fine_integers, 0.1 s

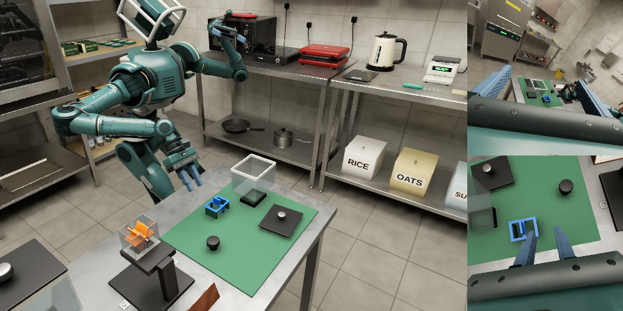R 439 -464 135, 56 -23 -80, -28 -96 8, 32. L 354 120 497, 69 -72 -7, -67 -68 30, 110. Base. Camera 868 -1193 738, -32 80 -51, 93 36 -2
43936,-46366,13540,28103,-3709,9175,3167,35352,11980,49716,18292,-4662,14954,11000,0,0,0

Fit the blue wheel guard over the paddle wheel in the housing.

45124,-42384,11810,28402,-3899,9737,3167,35354,11976,49719,18289,-4666,14952,11000,9,13,0
